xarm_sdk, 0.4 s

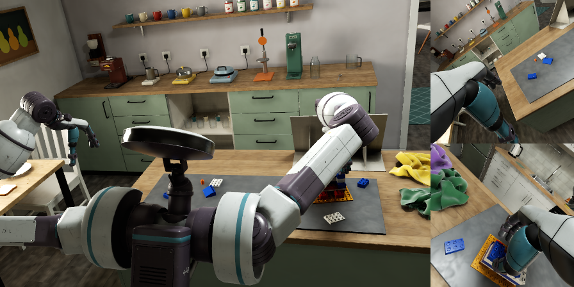R 779 -434 128, -1 1 -100, -94 -33 0, 54, tips 21 21 153, 34 95 154, 9 95 154. L 361 459 395, 0 0 -100, -100 1 0, 119, tips 21 14 152, 30 -130 154, 6 -130 154. Base. Camera -707 -433 962, 85 31 -42, 28 -95 -13
right.set_servo_cartesian([778.8, -434.0, 128.0, 179.8, 0.5, -70.8])
right.set_gripper_position(383)
right.move_thumb(21.3, 21.2, 153.1)
right.move_index(33.9, 95.2, 154.2)
right.move_middle(9.3, 95.3, 153.9)
left.set_servo_cartesian([361.4, 458.8, 394.8, -179.8, -0.1, -90.4])
left.set_gripper_position(850)
left.move_thumb(21.4, 13.5, 151.9)
left.move_index(29.9, -129.6, 153.6)
left.move_middle(5.8, -130.1, 154.5)
base.move(0.0, 0.0, 0.0)

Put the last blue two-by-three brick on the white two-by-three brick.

right.set_servo_cartesian([784.5, -451.5, 148.0, 180.0, 0.1, -47.6])
right.set_gripper_position(417)
right.move_thumb(21.3, 18.8, 153.1)
right.move_index(34.0, 97.1, 154.2)
right.move_middle(9.3, 96.8, 153.9)
left.set_servo_cartesian([361.3, 458.8, 394.8, -179.8, -0.1, -90.5])
base.move(0.0, 0.1, 0.0)
